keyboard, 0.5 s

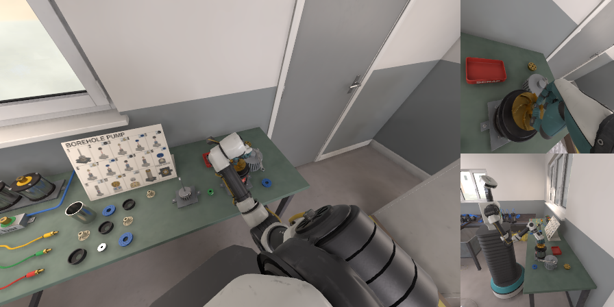R 38 546 486, 0 100 0, 38 0 93, 0, tips 18 36 105, 18 59 108, 6 43 71, -10 40 63, -21 39 57. Base. Head -35 45. Camera 716, 0 71 70, 100 0 0

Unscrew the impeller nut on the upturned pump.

> w2 q53 x1 thumb 0 1 -1 index 0 -1 -1 middle 0 0 -4 ring 0 0 -4 little 0 0 -2
